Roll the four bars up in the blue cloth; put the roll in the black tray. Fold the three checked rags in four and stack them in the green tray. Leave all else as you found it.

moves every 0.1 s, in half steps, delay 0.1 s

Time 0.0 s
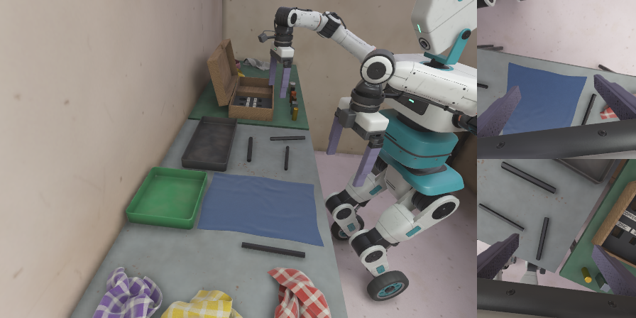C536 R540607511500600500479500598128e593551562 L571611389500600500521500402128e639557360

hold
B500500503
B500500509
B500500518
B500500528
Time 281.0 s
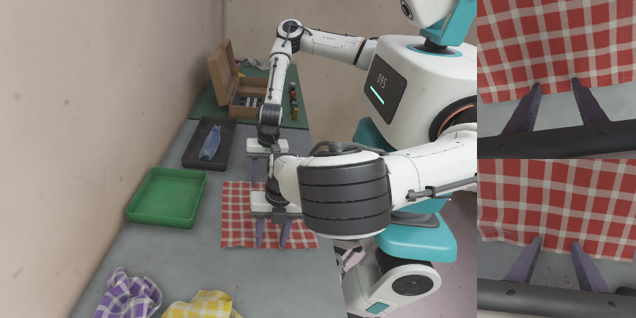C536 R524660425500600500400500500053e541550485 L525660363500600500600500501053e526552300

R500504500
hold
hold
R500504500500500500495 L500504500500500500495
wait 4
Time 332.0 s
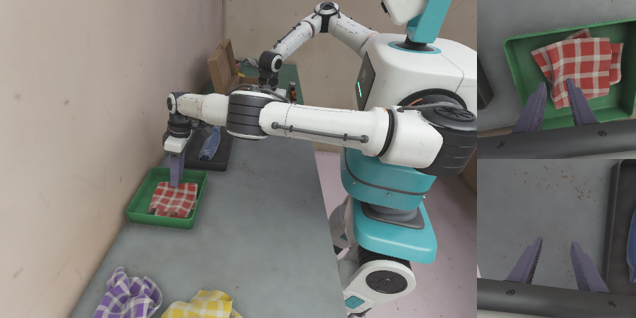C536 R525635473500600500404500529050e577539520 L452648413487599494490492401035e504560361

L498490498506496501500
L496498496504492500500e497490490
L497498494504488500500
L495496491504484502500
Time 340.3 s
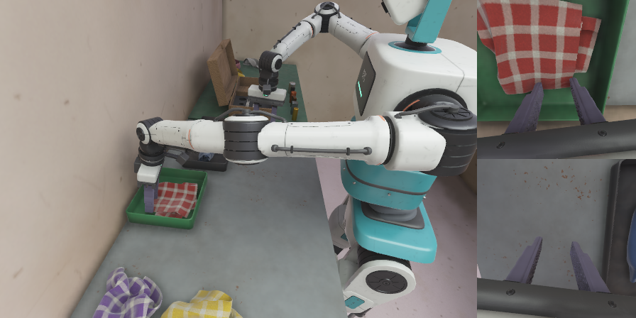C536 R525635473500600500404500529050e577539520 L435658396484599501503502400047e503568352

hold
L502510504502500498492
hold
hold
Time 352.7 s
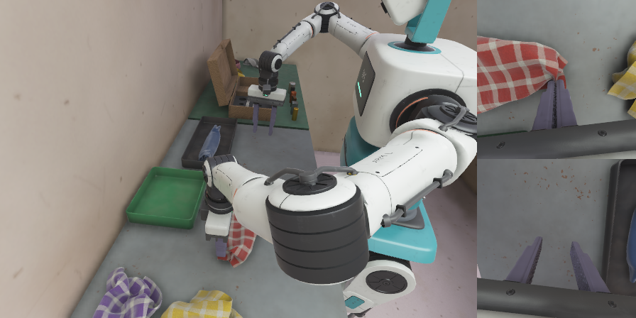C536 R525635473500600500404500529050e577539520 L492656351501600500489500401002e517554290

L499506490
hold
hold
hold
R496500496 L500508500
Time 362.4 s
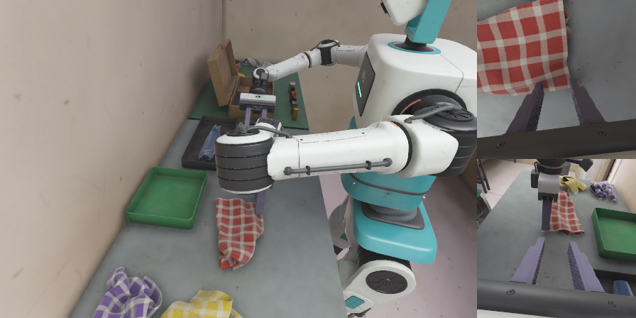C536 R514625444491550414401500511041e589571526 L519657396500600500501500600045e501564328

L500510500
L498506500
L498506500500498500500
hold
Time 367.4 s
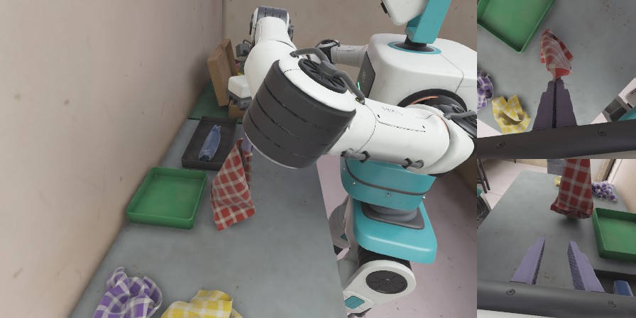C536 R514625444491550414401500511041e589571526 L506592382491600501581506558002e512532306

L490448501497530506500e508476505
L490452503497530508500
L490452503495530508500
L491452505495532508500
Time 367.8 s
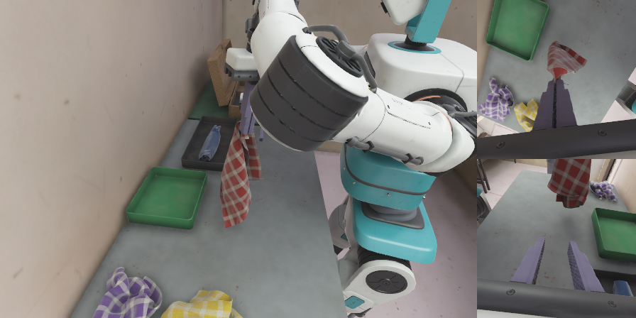C536 R514625445490550414401500511041e589571526 L504580382487599502591511539002e514527307

L491454505495532506500
L492458503495528506500
L492464503495526506500
L492470503497524506500e512478503
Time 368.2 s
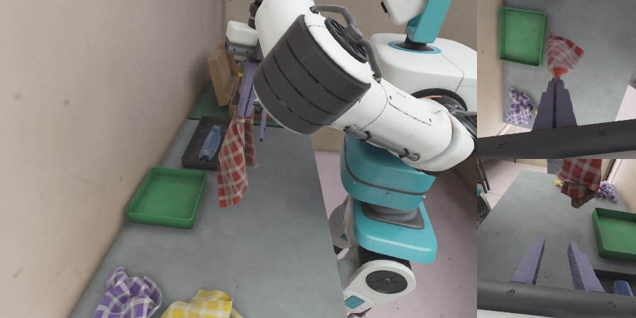C536 R514625445491550414401500511041e589571526 L502570382483598502597517517002e514524309

L494474503498520504500e516472500
L496480502498514504500e512480501
L498488502498508502500e504490502
hold
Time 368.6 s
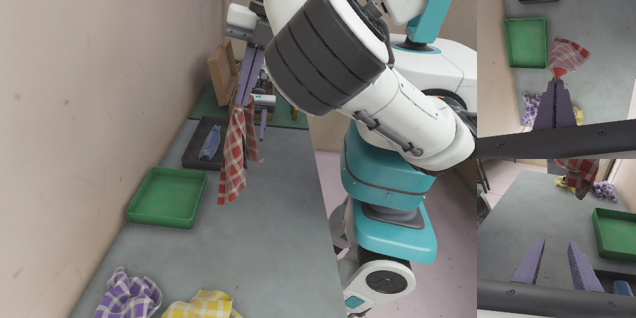C536 R515625444491550414401500511041e589571526 L500564383480598502598520501002e516520310

L500498500500502500500
hold
L500500500
hold
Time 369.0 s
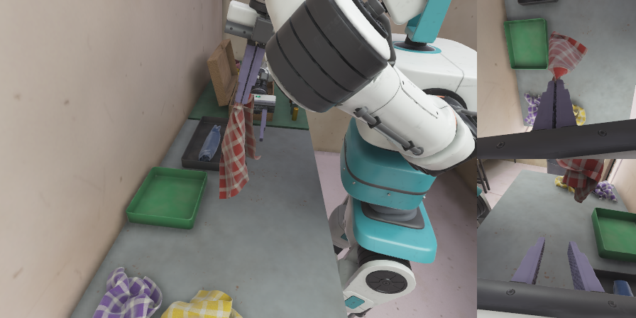C536 R514625445490550414401500511041e589571526 L500563383479598502598521499002e516519310

hold
hold
hold
hold
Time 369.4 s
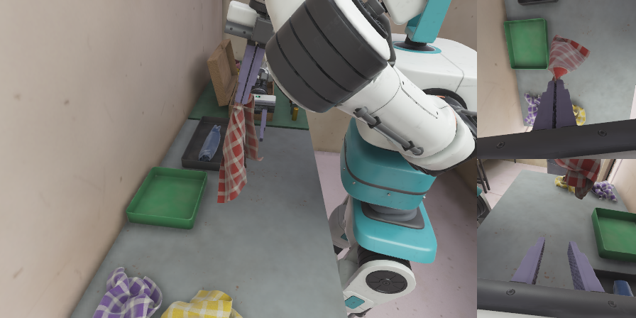C536 R514625444491550414401500511041e589571526 L500564383479598502598521499002e516519310

hold
hold
hold
hold
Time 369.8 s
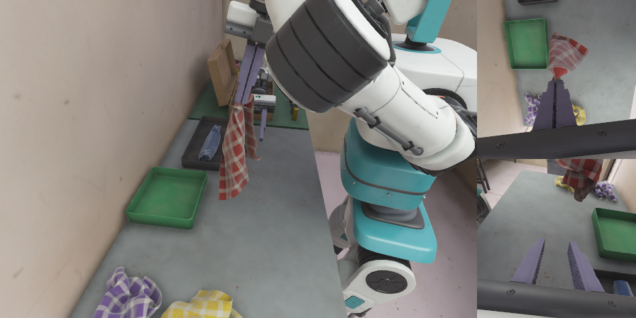C536 R514625444491550414401500511041e589571526 L500564383479598502598521499002e516519310

hold
hold
hold
hold
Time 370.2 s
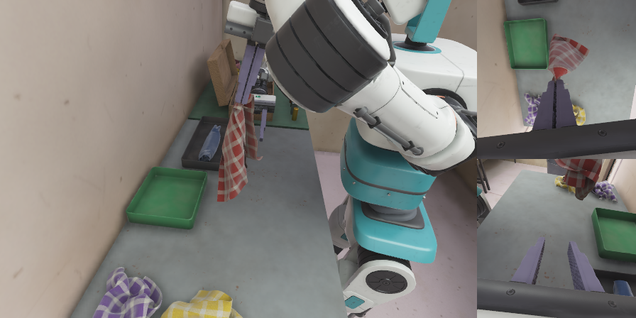C536 R514625444491550414401500511041e589571526 L500564383479598502598521499002e516519310

hold
hold
hold
hold
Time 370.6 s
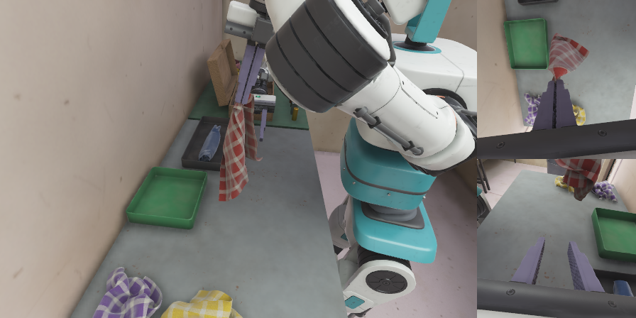C536 R514625444491550414401500511041e589571526 L500564383479598502598521499002e516519310

hold
hold
hold
hold
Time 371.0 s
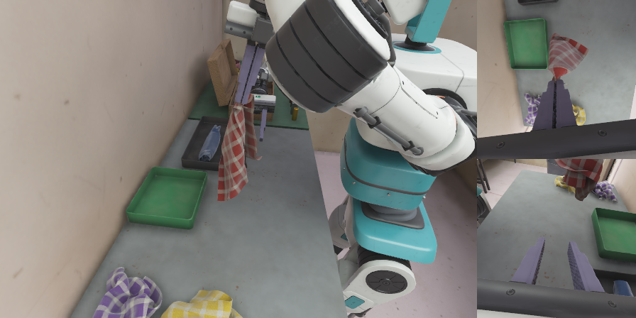C536 R514625444491550414401500511041e589571526 L500564383479598502598521499002e516519310

hold
hold
hold
hold
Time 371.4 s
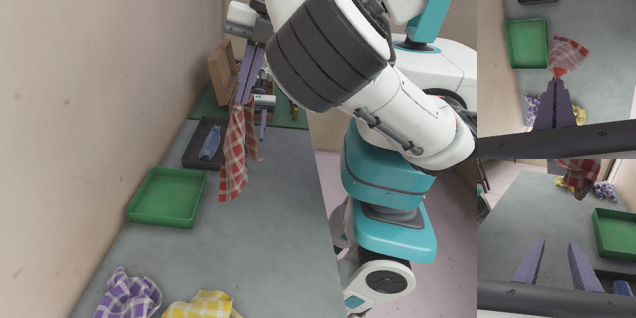C536 R514625444491550414401500511041e589571526 L500564383479598502598521499002e516519310

hold
hold
hold
hold
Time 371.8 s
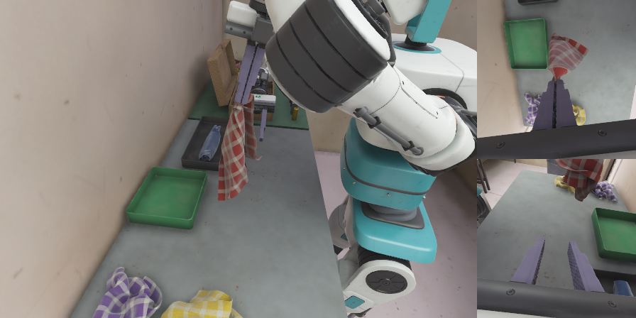C536 R514625444491550414401500511041e589571526 L500564383479598502598521499002e516519310

hold
hold
hold
hold
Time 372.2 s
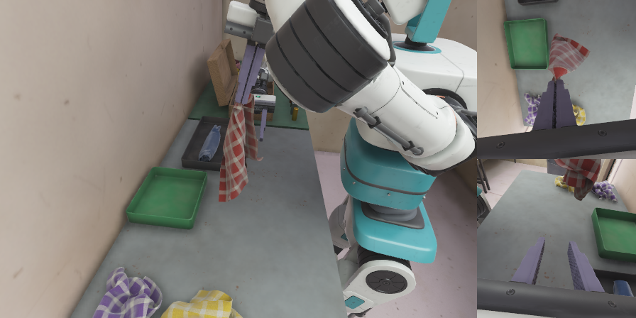C536 R514625444491550414401500511041e589571526 L500564383479598502598521499002e516519310

hold
hold
hold
hold
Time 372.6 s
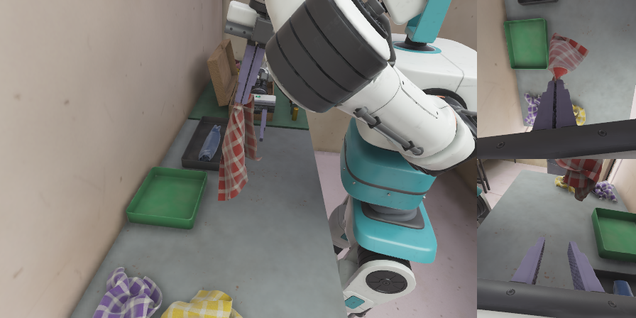C536 R514625444491550414401500511041e589571526 L500564383479598502598521499002e516519310

hold
hold
hold
hold
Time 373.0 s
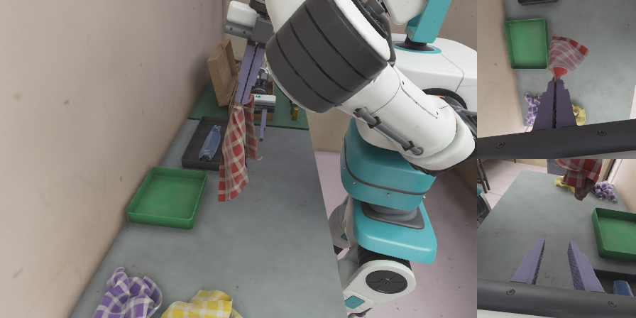C536 R514625444491550414401500511041e589571526 L500564383479598502598521499002e516519310

hold
hold
hold
hold
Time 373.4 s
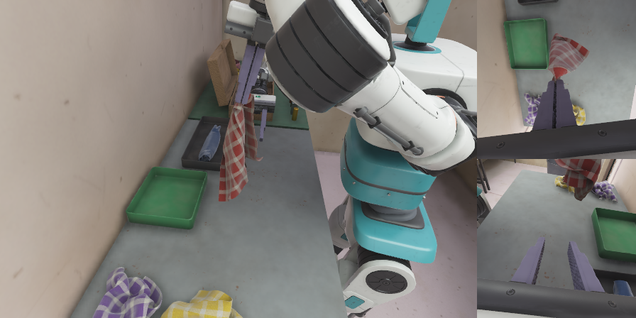C536 R514625444491550414401500511041e589571526 L500564383479598502598521499002e516519310

hold
hold
hold
hold
hold
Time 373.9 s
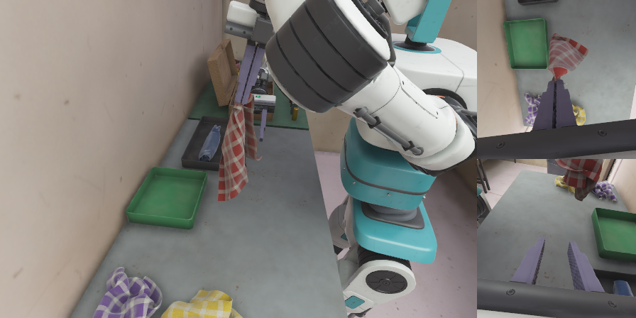C536 R514625444491550414401500511041e589571526 L500564383479598502598521499002e516519310

L500500500500498500500
R498498498 L500500500502496500500
R496496496 L500502500502494500500
R495494493 L500502500502492500500
R495492491 L502502500502488498500
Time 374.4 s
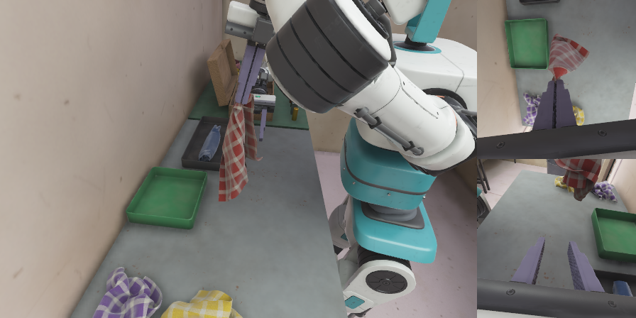C536 R514625444490550414401500511041e589571526 L500564383479598503598521502002e517519309

R493492489500500500503 L502502500502484498500
R493490487 L502502500504482498500
R491490487 L502504500504480498500
R490488485 L502504498504478498500
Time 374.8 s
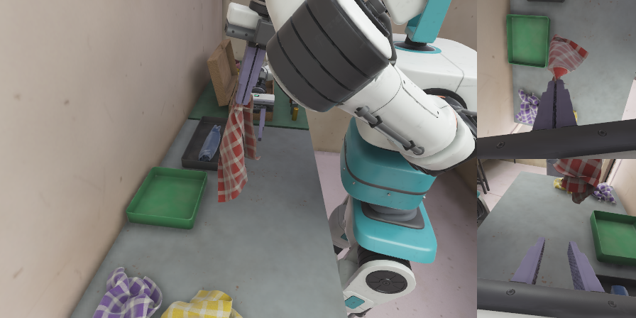C536 R513623442491550414401500511043e587571525 L500564383480598502597519514002e517519309

R490488485 L502504500504474498500
R490486483 L502504500506472499500
R488486483 L502506500506472499500
R488486481e484488496 L502506498506470499500
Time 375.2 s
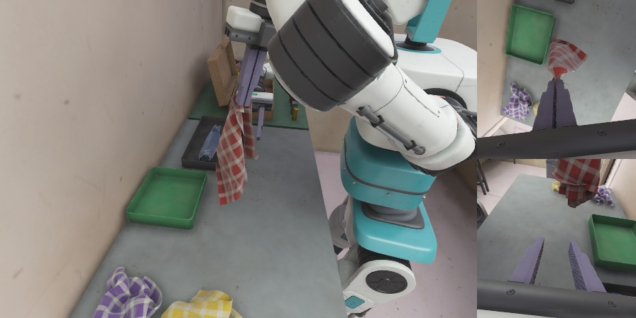C536 R511620438491550414401500511044e585570525 L501565383481598502593518533002e517519309

R488484481 L502504498506468499500
R488484481 L502504500506466499500
R486484480 L504506500506464499500e506490497
R486484480 L504508500506464499500
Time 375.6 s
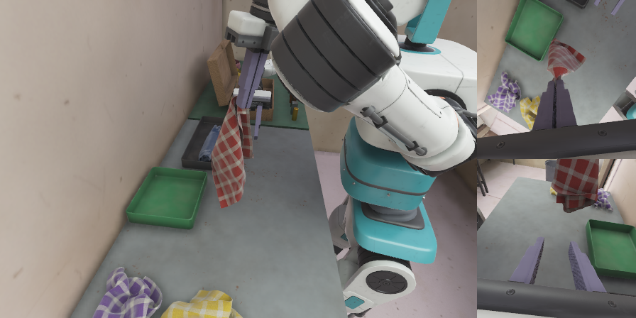C536 R508617434491550414401500511044e581568523 L501566383481598502583515555002e518518309

R486484480500500500503 L504506500508464499500
R486484480 L502506498508462497500
R488484481 L502506498506462497500
R488486483 L504506500506462499500
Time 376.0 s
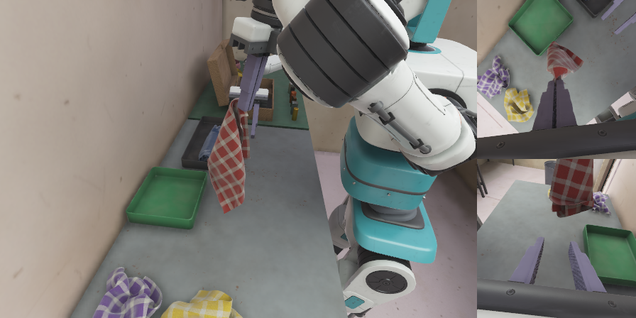C536 R505613430491550414401500511044e577567522 L502568383482598502564510576002e519517308

R488486483 L504506500506462499500
R490486481 L504506500506462497500
R490486483 L502506498506462497500
R490486485 L502506500506462499500e508490497
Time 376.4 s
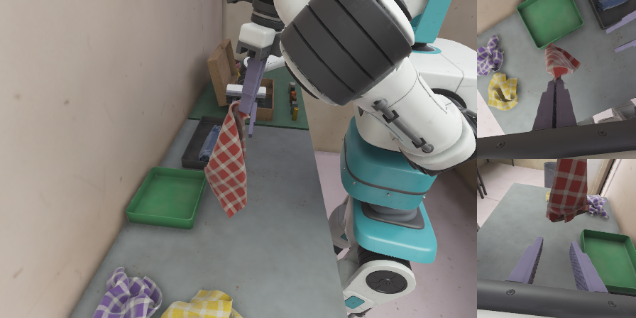C536 R502610426491550414401500511047e574566520 L503569383483599502540505592002e519516308

R491488487500500500503 L504506500506464499500
R493490487 L504506500506464499500
R491492489 L502506498506464499500
R493494491 L502504498506466499500
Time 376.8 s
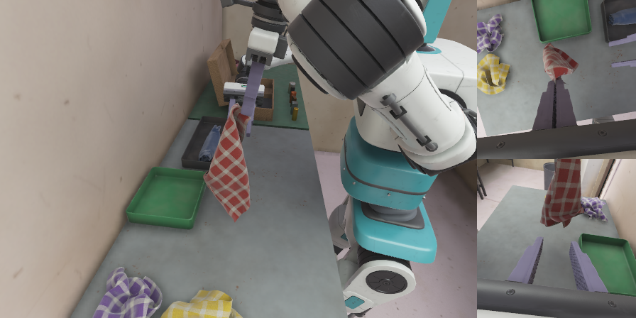C536 R501608423491550414401500511047e571565519 L504571383484599502513500599002e520515307

R495494493 L504504500504468498500
R496496496 L504506500504468498500
R498498498 L502506500504470498500
L502504500504472498500
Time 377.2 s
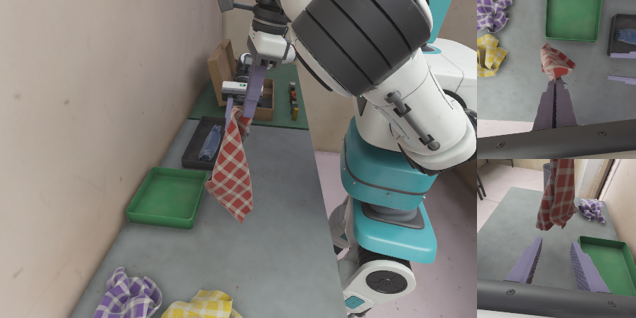C536 R499606421491550414401500511050e570565518 L504572383484599502491497600002e521514307

L502504500504474498500
L502504500504476498500
R500500500 L502504498502478498500
L502502498502480498500
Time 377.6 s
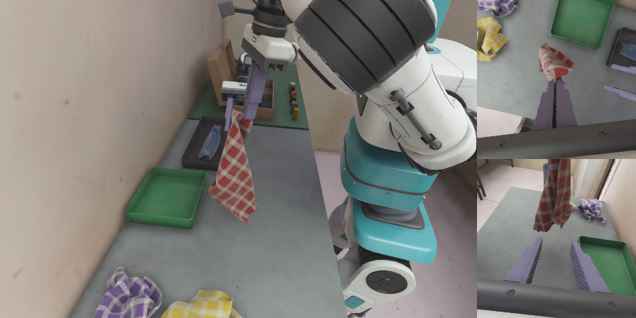C536 R499606421491550414401500511050e570565518 L505573383485599502468494595002e522514307

L502502500502484500500
L500502500502486500500e506492501
L500502500502490500500
L500502500502492498500
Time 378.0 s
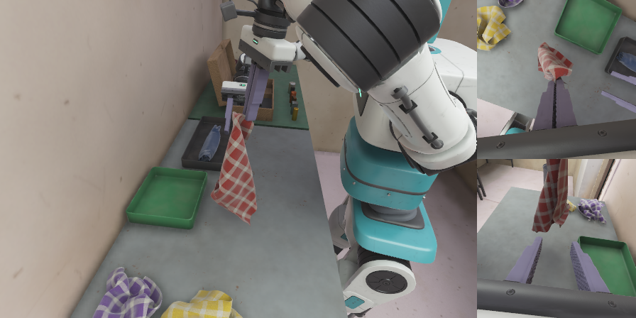C536 R499606421491550414401500511050e570565518 L505573383486599501456492589002e522513307

hold
L500500500500498500500
hold
hold
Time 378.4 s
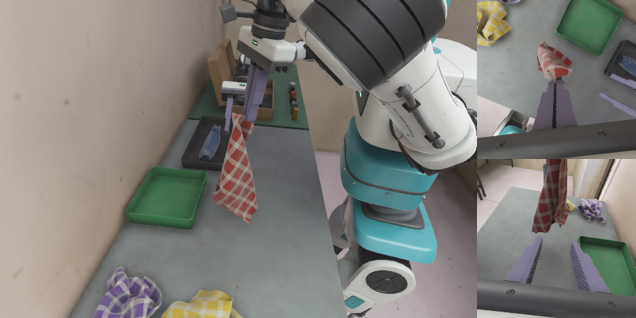C536 R499606421491550414401500511050e570565518 L505574383486599502453492588002e523512307

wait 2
R500500498500500500496
R501502490
R502504480500500500491
R502506464e485496490
